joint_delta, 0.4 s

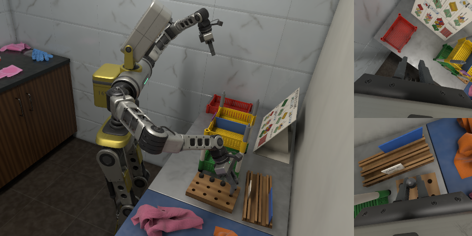R joints 90 52 -109 94 -127 57 75, 580 -307 96, 56 -16 -82, -28 -96 0, 19. L joints 145 65 -103 105 103 -103 -131, 407 332 440, 42 7 -91, 18 -98 0, 30. Torso joints 471. Base. Camera 399 -1223 936, -8 85 -52, 98 15 9

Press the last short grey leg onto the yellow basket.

R610527519616570615501481 L500499500499500499500500
